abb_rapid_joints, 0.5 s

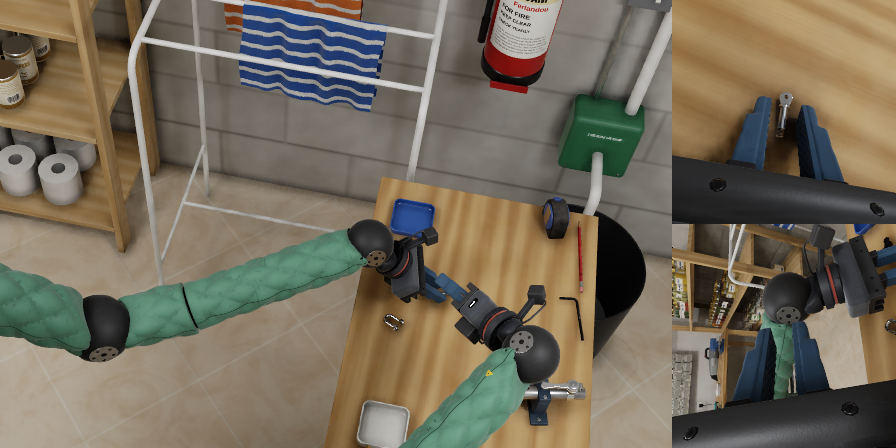R joints 41 19 -12 77 -86 90 -3, 916 -176 241, 2 95 -33, 47 -30 -83, 15. L joints 35 -9 -14 67 14 -60 161, 1014 -79 16, 59 -39 -71, -55 -83 0, 22. Torso joints 776. Camera 183 -776 1619, 38 47 -80, 83 -56 6
T_ROB_R: MoveAbsJ [41.0,19.3,-11.9,77.1,-86.4,90.2,-3.4], vmax, fine, tool0;
T_ROB_R: g_MoveTo 15.3;
T_ROB_L: MoveAbsJ [35.5,-9.5,-13.5,66.8,14.1,-60.1,160.7], vmax, fine, tool0;
T_ROB_L: g_MoveTo 22.3;
Set_torso [776.5];

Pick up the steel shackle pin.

T_ROB_L: MoveAbsJ [35.6,-9.5,-13.5,66.7,14.0,-60.1,160.7], vmax, fine, tool0;
T_ROB_L: g_MoveTo 0.3;
